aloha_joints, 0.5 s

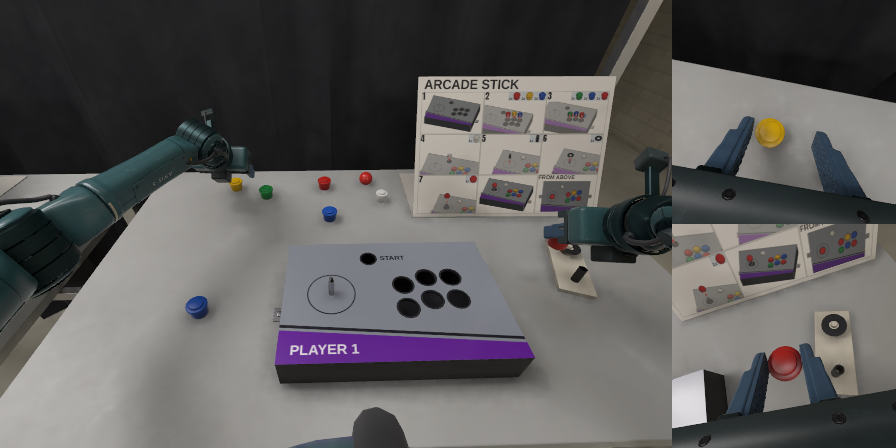R joints 27 48 -14 118 -142 84 29, 529 -318 116, 70 1 -71, 2 -100 1, 33. L joints 70 32 -65 53 -132 52 29, 743 327 56, 68 8 -73, 10 -99 -1, 60. Torso joints 368. Base. Camera 114 10 455, 76 9 -65, 11 -99 0
[1.229, 0.564, -1.135, 0.924, -2.300, 0.904, 0.513, 0.55, 0.469, 0.841, -0.247, 2.068, -2.471, 1.458, 0.506, 0.30, 0.368, 0.000, 0.000, 0.000]

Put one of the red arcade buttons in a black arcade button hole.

[1.228, 0.564, -1.135, 0.924, -2.300, 0.903, 0.513, 0.55, 0.491, 0.756, -0.392, 2.301, -2.432, 1.529, 0.497, 0.00, 0.369, 0.000, 0.000, 0.000]
